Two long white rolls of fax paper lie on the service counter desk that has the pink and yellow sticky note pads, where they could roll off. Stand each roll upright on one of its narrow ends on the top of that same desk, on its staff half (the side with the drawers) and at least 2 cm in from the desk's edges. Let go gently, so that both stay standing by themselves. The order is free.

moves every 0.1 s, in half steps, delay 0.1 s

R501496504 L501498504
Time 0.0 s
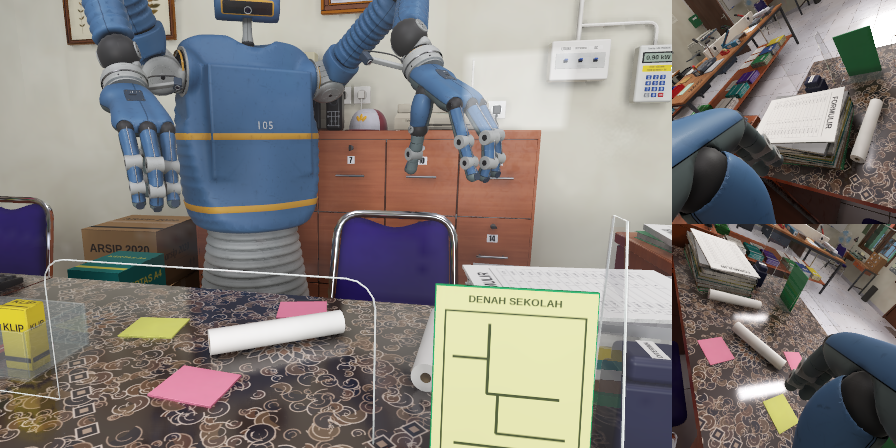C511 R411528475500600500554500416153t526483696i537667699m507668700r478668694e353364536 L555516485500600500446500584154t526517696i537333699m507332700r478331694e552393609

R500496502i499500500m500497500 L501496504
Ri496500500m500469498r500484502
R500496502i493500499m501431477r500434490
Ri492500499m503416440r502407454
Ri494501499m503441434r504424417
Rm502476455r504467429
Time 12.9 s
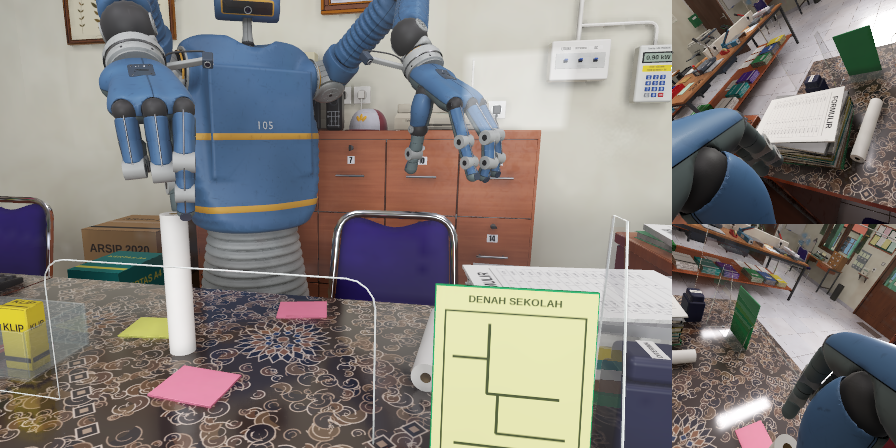C511 R449520410510599491543487411037t526531698i527619700m511570619r481565606e383385516 L555516485500600500446500584154t526517696i537333699m507332700r478331694e552392610

R609466488469470509500
R620488487470470507500t500507499i500494499m500500498r500500498
R622510485470472507500t500503500i500498500m500500501r501500500
R624526488472474506500t500505500i500495500m500500499r500500499
R622540487472476504500t500498500i500499500m500500501r500500501
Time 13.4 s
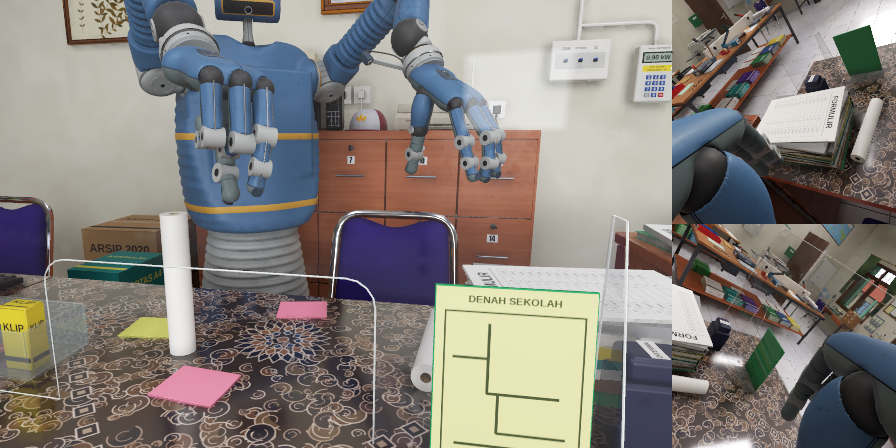C511 R474518406507596472563474427030t526537698i527616700m511570619r482565606e396390515 L555516485500600500446500584154t526517696i537333699m507332700r478331694e552392610

R618550488472476504500t500498500
R611560489475478502500
R609568488475478502500
R604576487475478502500
R601582489475478502500
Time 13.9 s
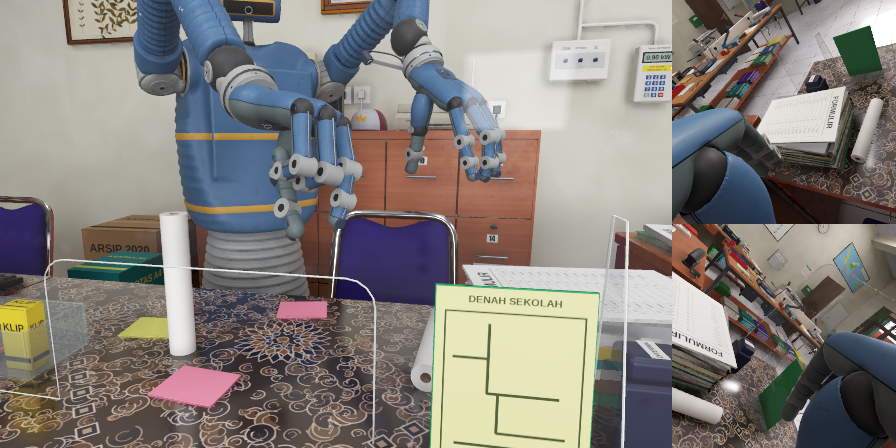C511 R499531401509590457575466444031t526535698i527615700m511570619r482565606e412409510 L555516485500600500446500584154t526517696i537333699m507332700r478331694e551392610

R593586489475478502500
R591590490473478502500
R584594491471476501500
R582596492469474503500
R567586493475478502500
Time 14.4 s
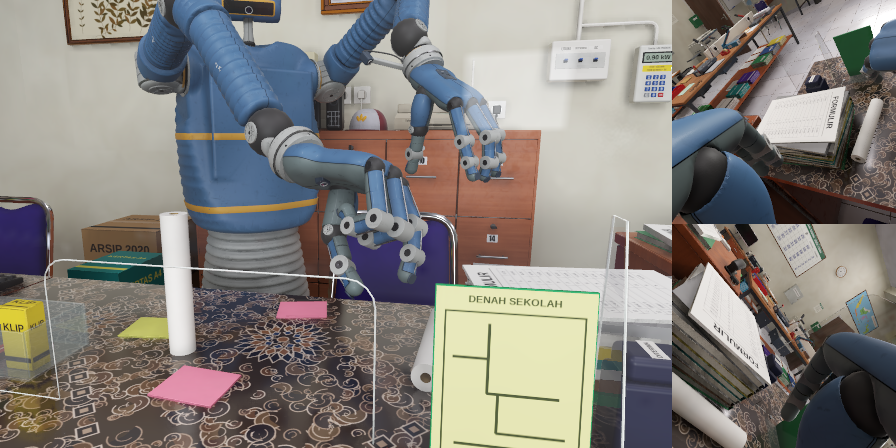C511 R519550397514581443585461465031t526535698i527615700m511570619r482565606e422437507 L555516485500600500446500584154t526517696i537333699m507332700r478331694e551392610

R548566495484486500500
R527540500
R510516502
hold
hold
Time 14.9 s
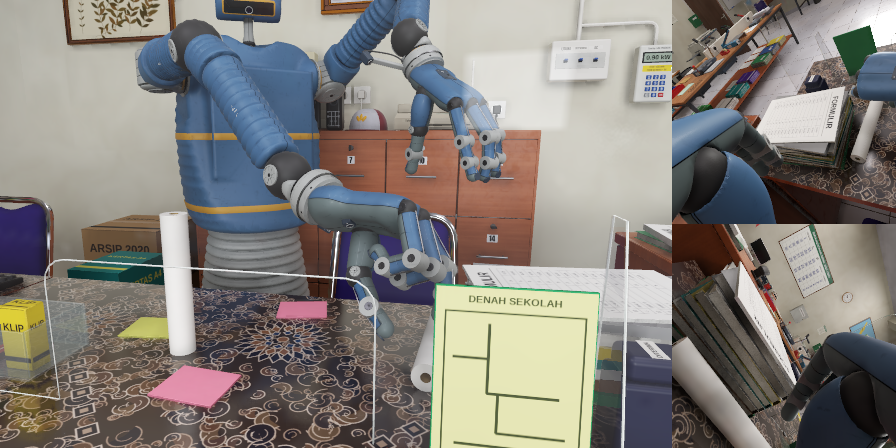C511 R526560395517577439587460473031t526535698i527615700m511570619r482565606e425453508 L555516485500600500446500584154t526517696i537333699m507332700r478331694e551392610

hold
R502500509
R508516508499498498500t501501500i500499500
R517534508t500504500i500496500m500500497r500500497
R519548505m500500501r500500501
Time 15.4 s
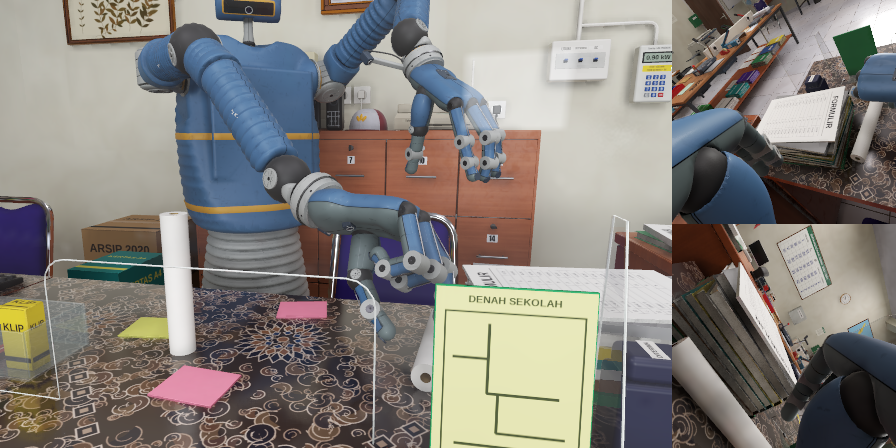C511 R527563396518577439587459473029t527537698i527614700m511570618r482565606e425457508 L555516485500600500446500584154t526517696i537333699m507332700r478331694e551392610

R518546504t500507500i501492500r500500501
R511534505t500499500i500499500
R504522507499498498500t500502500i500497500m500501499r500500498
R500510508i500497500m500501500r499500500
Rt500503500i500496500r500500501
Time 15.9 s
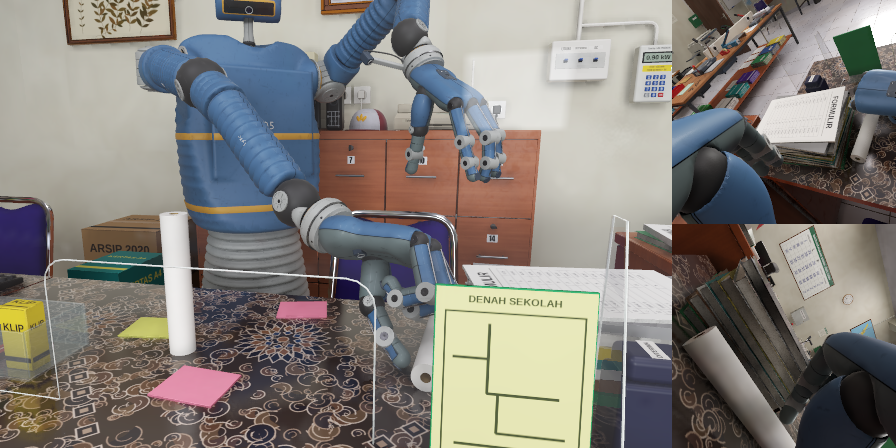C511 R531571394518577439587459474021t525542697i528608700m511570619r481565605e426473511 L555516485500600500446500584154t526517696i537333699m507332700r478331694e551392610

R495502513t501502501i500495500r500500501
R494500515t501502501i500495500
Rt501502501
R494498517500500500500t502499500i500499499
Rt502502499i500496499m500500498r500500498
Rt502505498i501493498m500499495r500500495
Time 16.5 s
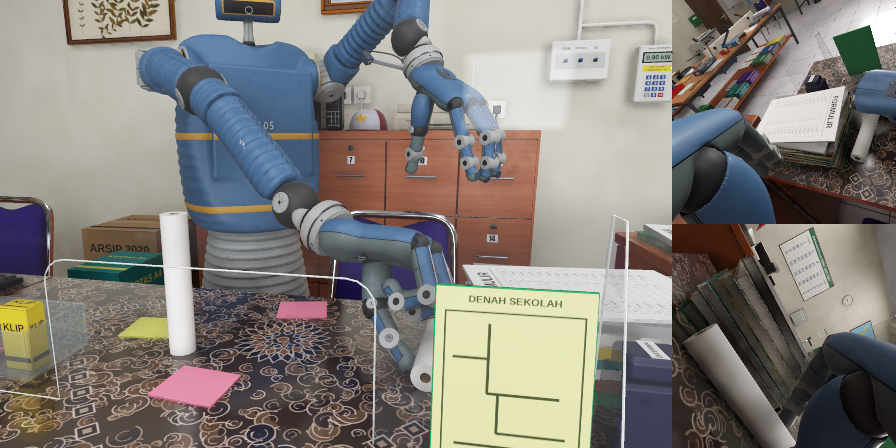C511 R531571394518577439587459474015t524546698i528604700m511570620r481565607e426475511 L555516485500600500446500584154t526517696i537333699m507332700r478331694e552392610

Rt502506499i501492498
R489494522500500502500m500500495r500500495
R481494528503500507500m500500495r500500495e496480493
R471492536506500518500m500500495r500501495e500450492
R461492544510500529500m500500495r500501496e513432497
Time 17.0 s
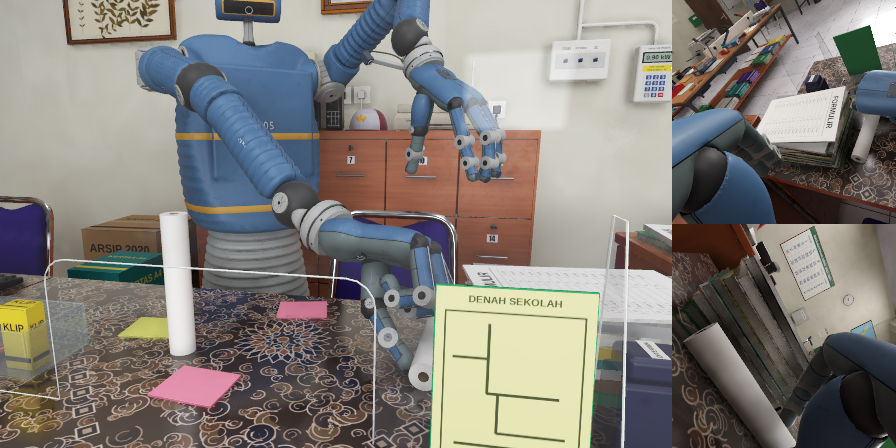C511 R530571395517578439588460474014t525547697i528604699m511570611r481565598e426469509 L555516485500600500446500584154t526517696i537333699m507332700r478331694e552392610

R456492549512500538500m500500495r500501496e525430506
R454494547515500542500m500500495r500501496e531446517
R459496542515500540500i501492499m500500495r500501496
R463498535514500538500m500501496r500502497
R473500529510500527500m500502497r500502498
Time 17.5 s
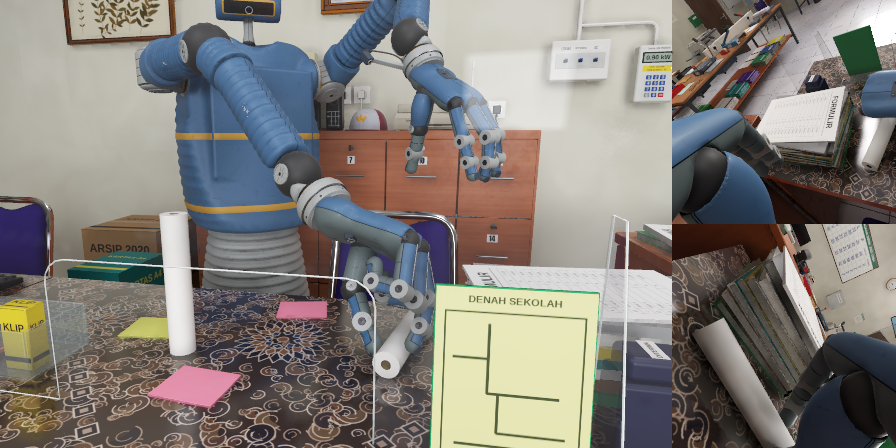C511 R519571402496584445595486472013t527547697i528604700m511570603r481567592e432450512 L555516485500600500446500584154t526517696i537333699m507332700r478331694e551392610

R479500520506500518500t499503499i501494498m500501499
R487502513t500501500i500498500m500499501r500499500
Rt500499500i500501500r500498501
R496500507501500502500t500498500i500502500
R501498506t500496500i500502499
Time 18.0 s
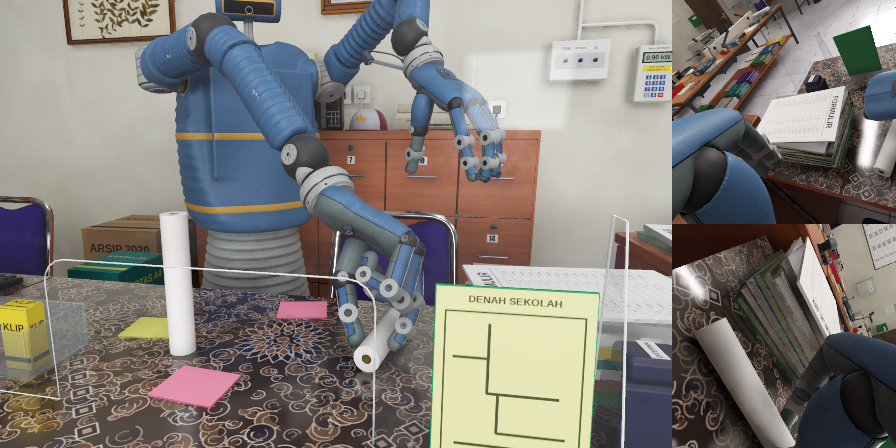C511 R515571405488585448596496471015t526547697i528606700m511570603r481567591e433448513 L555516485500600500446500584154t526517696i537333699m507332700r478331694e551392610

Rt500495500i499503500
Rt500493500i499506500m500499508r500499507
Rm500498511r500498509
Ri500502500m500499511r500499509
R501494506m499501507r500500508
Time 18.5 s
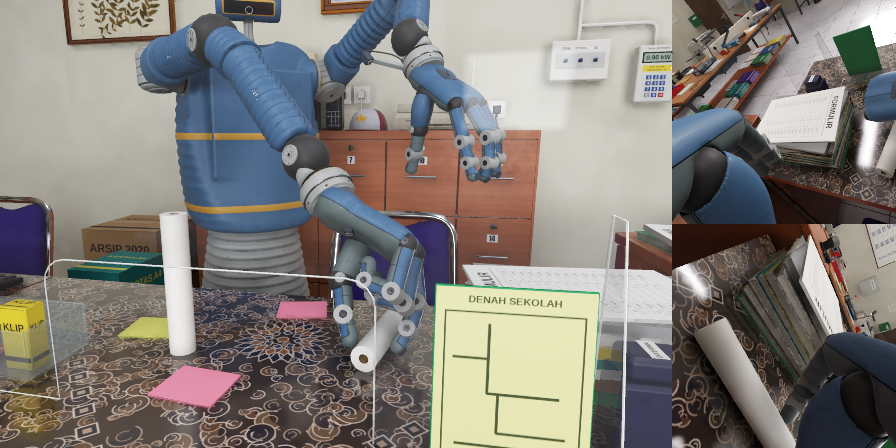C511 R515571405487585449596497471026t526539697i527613700m511568612r481565599e434448513 L555516485500600500446500584154t526517696i537333699m507332700r478331694e551392610

Rt500499501m499502505r500500506
Rm500501503
Rm500501503
hold
hold
hold
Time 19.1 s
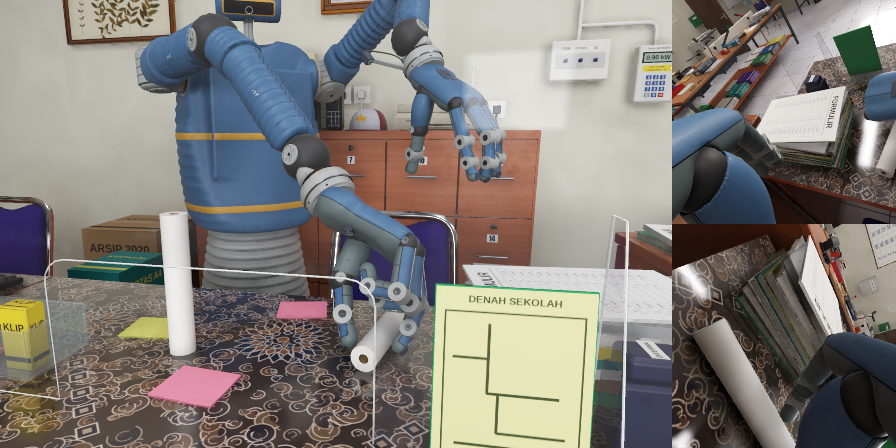C511 R515571405487585449596497471028t526537698i527612700m511570619r481565606e434448513 L555516485500600500446500584154t526517696i537333699m507332700r478331694e551392610

hold
R498496508
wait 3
R497502497500508502500
R492508490500516502500t501501500i500499500
R493512488500516502500t501504499i500496499m500500499r500500499
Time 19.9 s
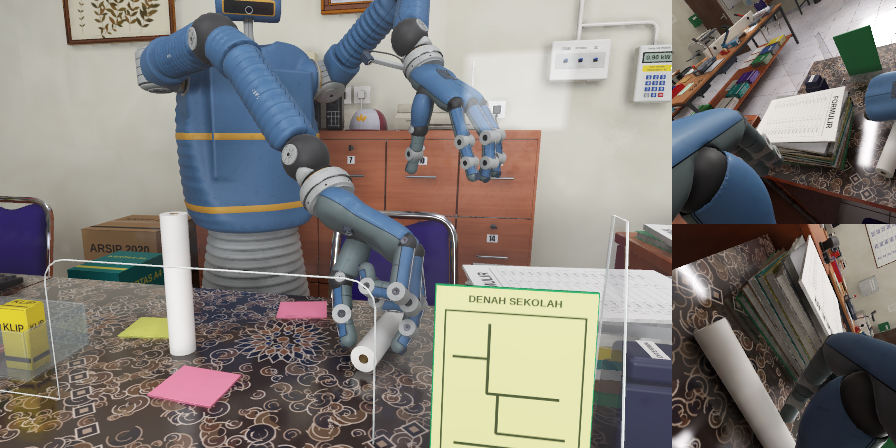C511 R514572404485585449595498469028t526538698i527612700m511570619r481565606e436450515 L555516485500600500446500584154t526517696i537333699m507332700r478331694e551392610

R496510493500514502500t500501500i499499500m500500501r500500501
Rt500504499i500496499m500500499r500500499
R497498503t500506499i500494499m500500496r500501496
Rt501508499i501492499m500499495r500500495
Rt500503500i500497500m500500495r500500495
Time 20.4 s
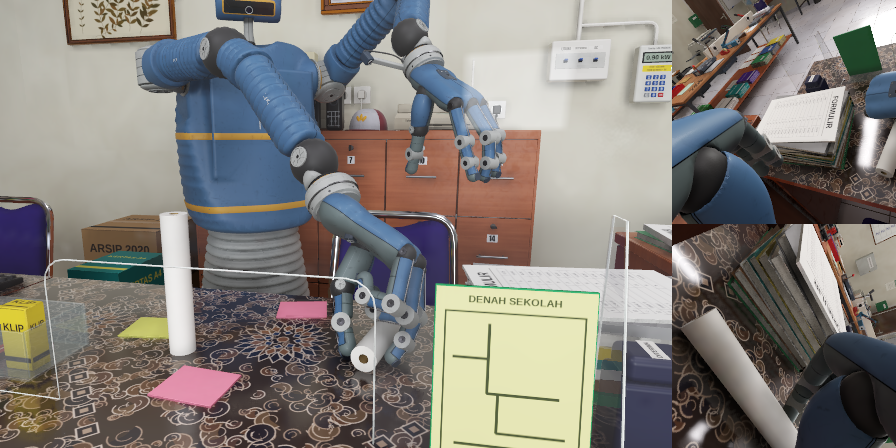C511 R513574402481585451592499461019t527544697i528607699m511570616r481565603e439454517 L555516485500600500446500584154t526517696i537333699m507332700r478331694e551392610

Rt500504499i500496499m500500495r500500495
R499498506m500500495r500501495
Rt500506499i501493499m500500495r500501496
Ri501494499m500500495r500501496
Rm500500495r500501496
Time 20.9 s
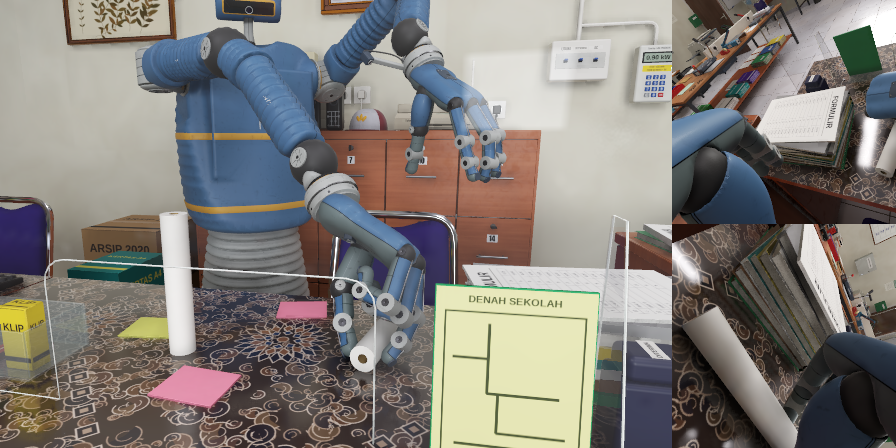C511 R513574402481585451592499461016t527545697i528605699m511570608r481566596e439454517 L555516485500600500446500584154t526517696i537333699m507332700r478331694e551392610

Rt501507499i501494499m500500495r500501496
Rm500501496r500502497
Rm500502498r500502498
hold
R498496508
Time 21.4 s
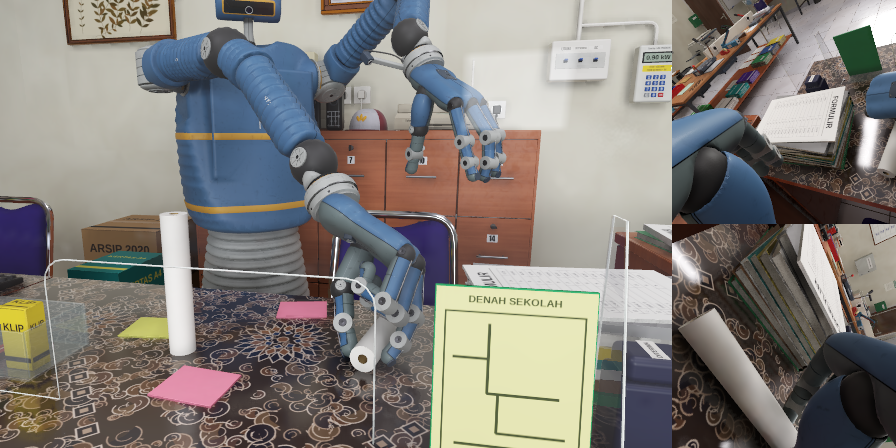C511 R513574402481585451592499461016t526545697i528605699m511571602r481569590e439454517 L555516485500600500446500584154t526517696i537333699m507332700r478331694e551392610

R500484508
R501468506
R501436506
R501406506
R504380509
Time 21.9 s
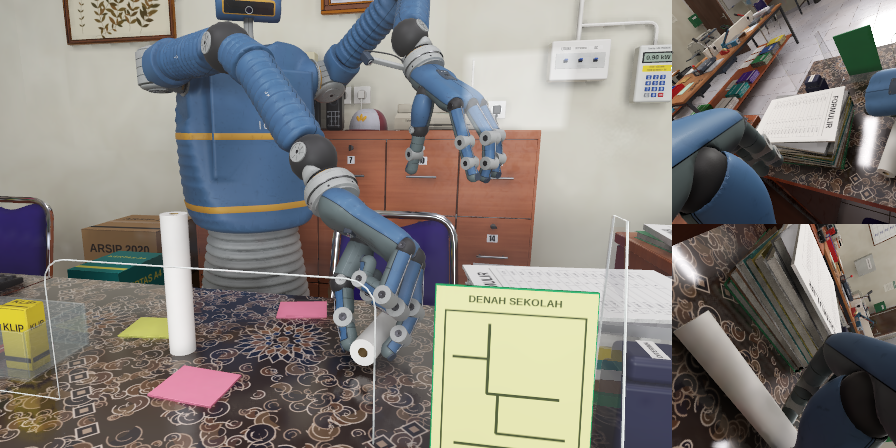C511 R513569402481585450592498462017t527546697i528605699m511572602r481569590e439445518 L555516485500600500446500584154t526517696i537333699m507332700r478331694e551392610

R506370512500500500500
R506368512t501507499i501492499m500500499
R506370512
R504382511
R502398511t500509498i501492498
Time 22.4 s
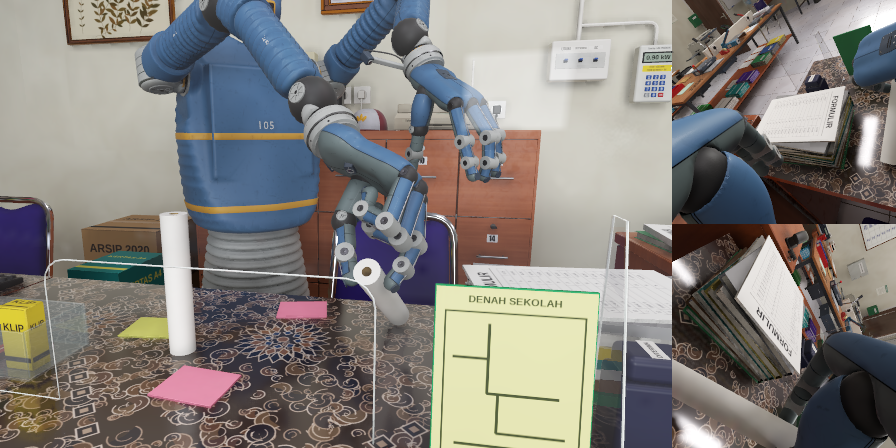C511 R514542403482584449592497462017t527546698i528605700m511572601r481569590e438423521 L555516485500600500446500584154t526517696i537333699m507332700r478331694e552392610

R502424509
R501448506
R501470506
hold
hold
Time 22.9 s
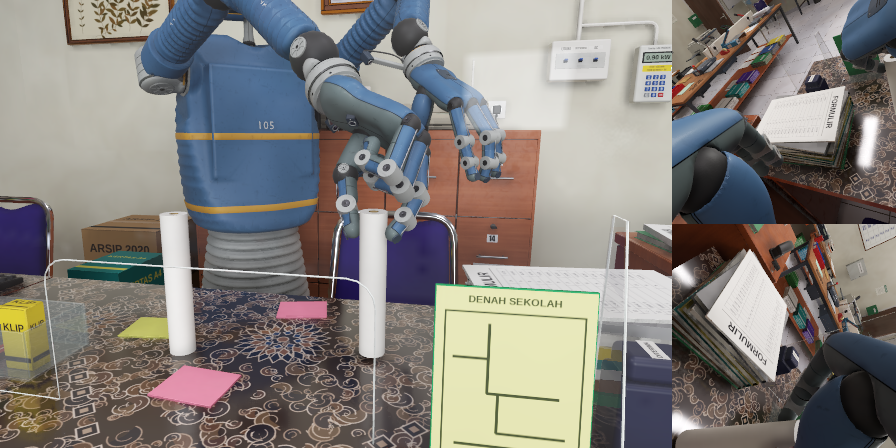C511 R514530404481584450592498462016t527546698i528605700m511572601r481569590e436416523 L555516485500600500446500584154t526517696i537333699m507332700r478331694e551392610

R499494504
hold
R499496504
R499500506495500503500
R501502506488500506500
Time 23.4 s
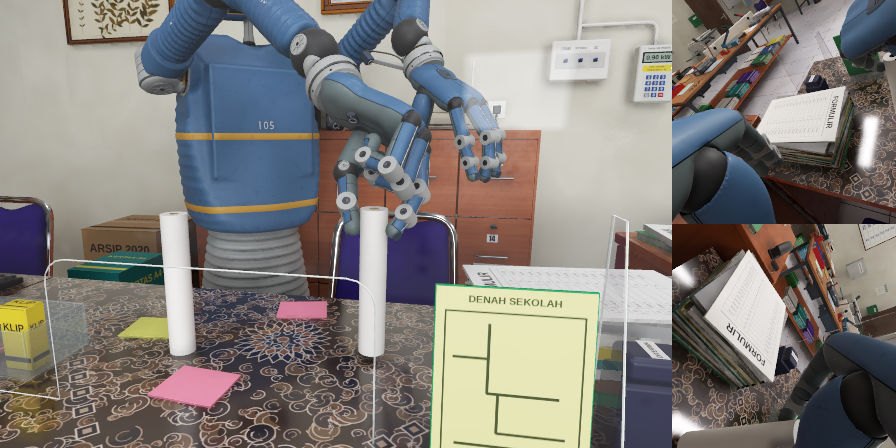C511 R514529404481584450592498461016t527546698i528605700m511572601r481569590e436416523 L555516485500600500446500584154t526517696i537333699m507332700r478331694e551392610

R502506509484500509500
R503504507484500509500
R503504507488500507500
R501502504
R499502504
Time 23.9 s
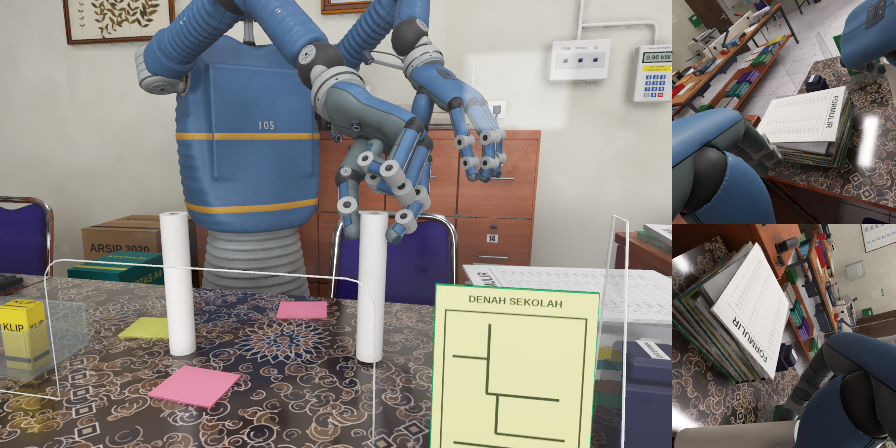C511 R514531404477579443592499462016t527546698i528605700m511572601r481569590e445419530 L555516485500600500446500584154t526517696i537333699m507332700r478331694e551392610

R497502503
R497504503
R499504504
R499504504
R499506504
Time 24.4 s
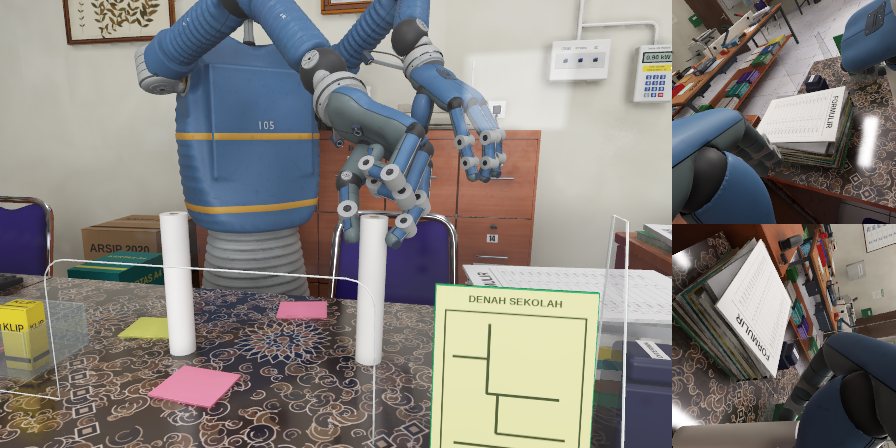C511 R514532404476578442592499462016t527546698i528605700m511572601r481569590e446420531 L555516485500600500446500584154t526517696i537333699m507332700r478331694e551392610

R497496503
R497494503
hold
hold
hold
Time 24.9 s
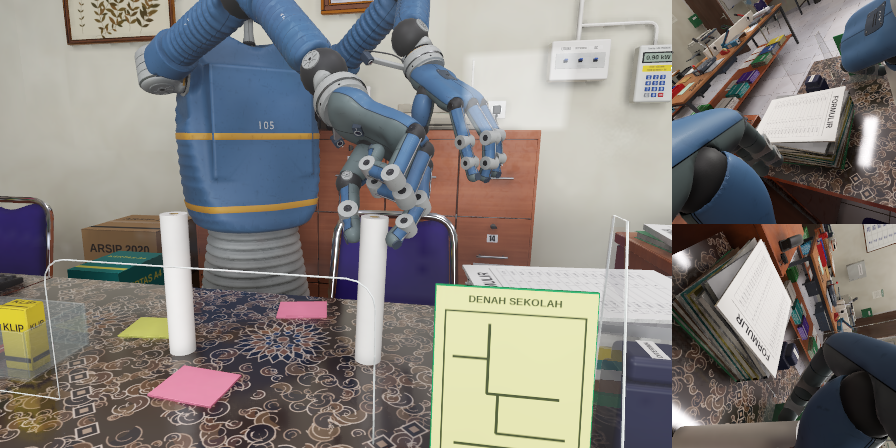C511 R514532404476578442592499462016t526546698i528605700m511572601r481569590e446420531 L555516485500600500446500584154t526517696i537333699m507332700r478331694e551392610

hold
R497496505t502508498
R495496505t501503499i501497499
R493496504t499500500i500501500
R493496504t499498500i499502500
R495494505t499497500i499503500
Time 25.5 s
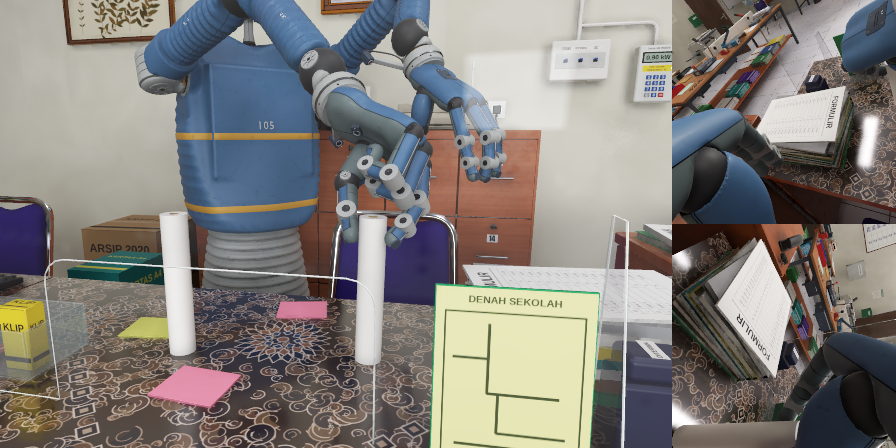C511 R514532404477578442592499462018t527545698i528606700m511572601r481569590e446419531 L555516485500600500446500584154t526517696i537333699m507332700r478331694e551392610

R497488505t500496500i500503500
R501474506t500491500i499509500m500499506r500498505
R502456511t500483500i499516500m500498511r500496510
R506430518t500485500i499514500m500499513r500496511
R508412528m499500510r500499509
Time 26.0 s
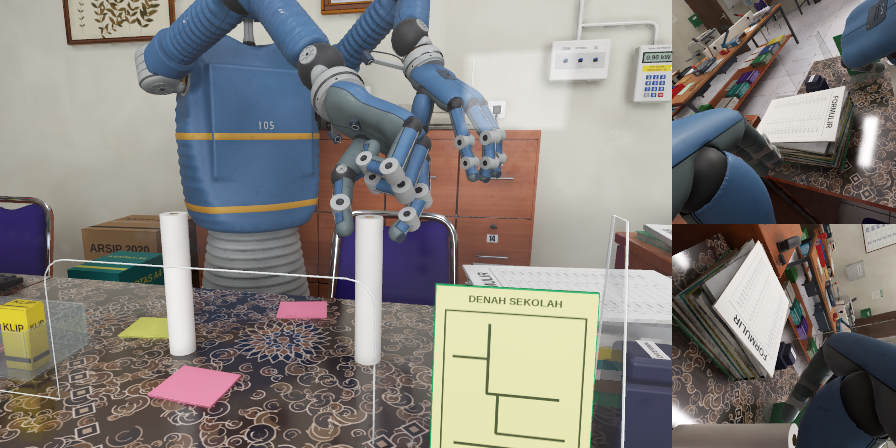C511 R514528405477578442592499462039t526530698i527620700m511570610r481565598e445414533 L555516485500600500446500584154t526517696i537333699m507332700r478331694e551392610

R515406542i500503500m499500507r500500506
R521412558
R528428572m500500502r500500502
R532444581m500500501
R531462579
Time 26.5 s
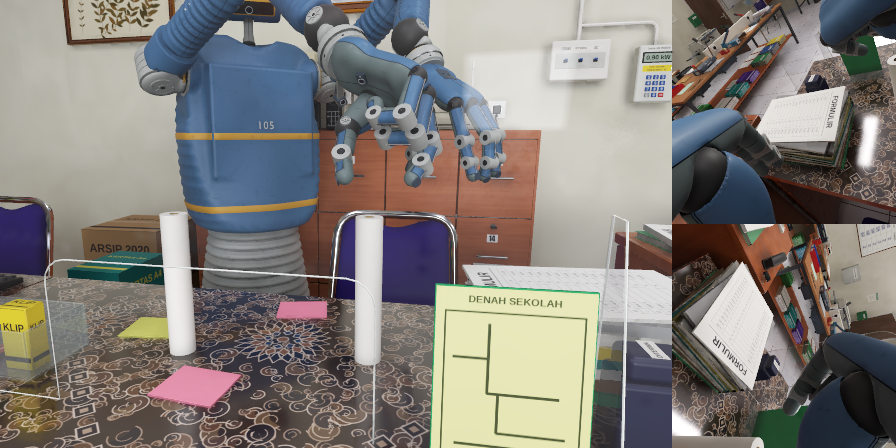C511 R518510415477578441593498462047t526525698i527625700m510570619r481565606e447400544 L555516485500600500446500584154t526517696i537333699m507332700r478331694e552392610

R524476563m500500501
R513488540
hold
hold
hold
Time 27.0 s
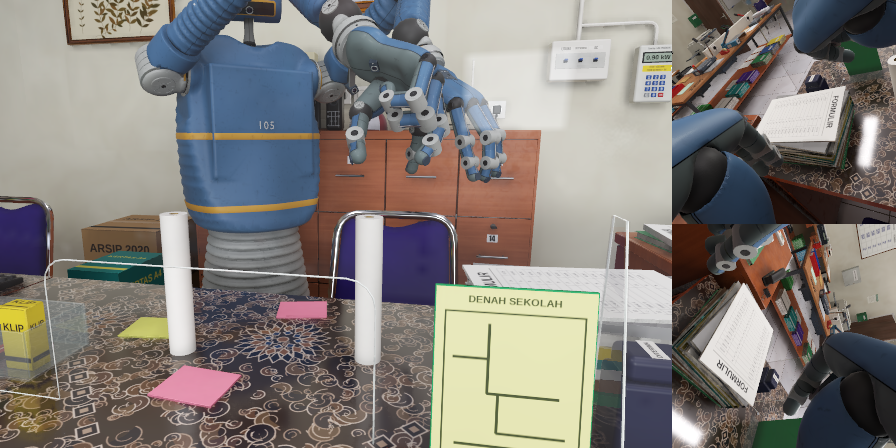C511 R522506425476578442592499462047t526524698i527625700m510570620r481565606e450397552 L556516485500600500446500584154t526517696i537333699m507332700r478331694e552392610

hold
R497496503 L497496503
hold
hold
hold
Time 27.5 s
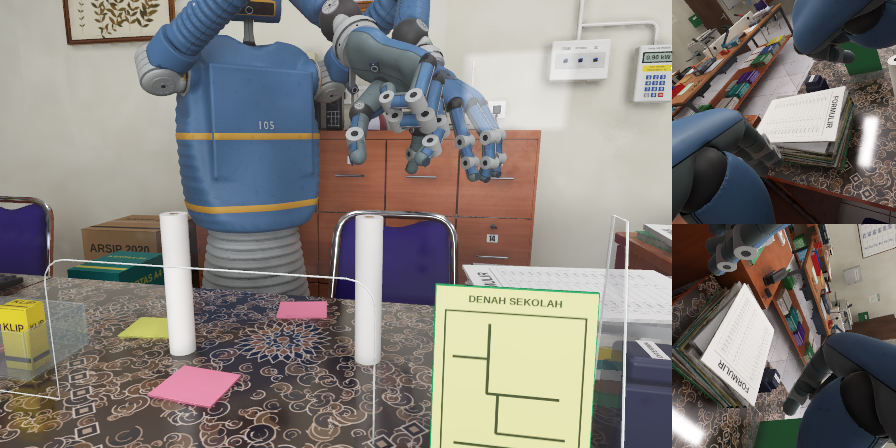C511 R522506425476578442592500462047t526524698i527625700m510570620r481565606e450397552 L556516485500600500446500584154t526517696i537333699m507332700r478331694e551392610

hold
hold
hold
hold
hold
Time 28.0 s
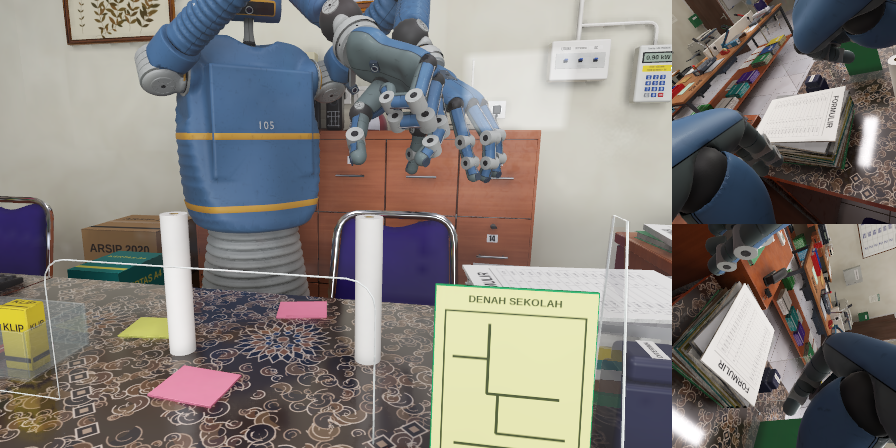C511 R522507425476578442592500462047t526524698i527625700m510570620r481565606e450397551 L556516485500600500446500584154t526517696i537333699m507332700r478331694e552392610

hold
hold
hold
hold
hold
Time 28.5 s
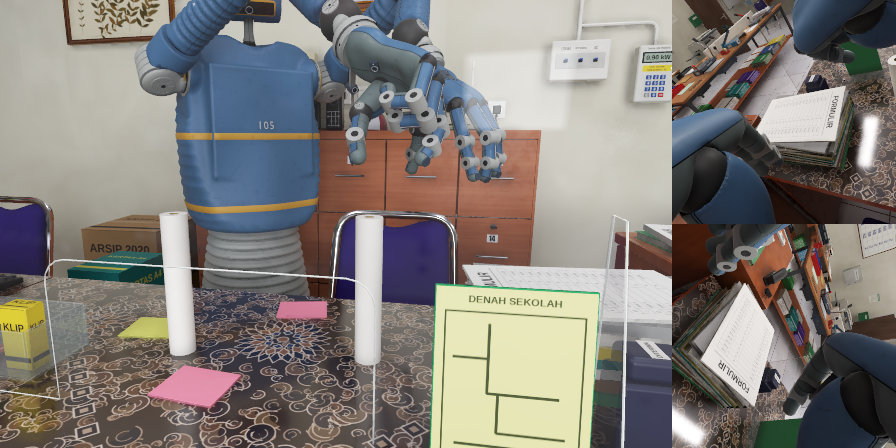C511 R522507425476578442592500462047t526524698i527625700m510570620r481565606e450397551 L556516485500600500446500584154t526517696i537333699m507332700r478331694e552392610

done
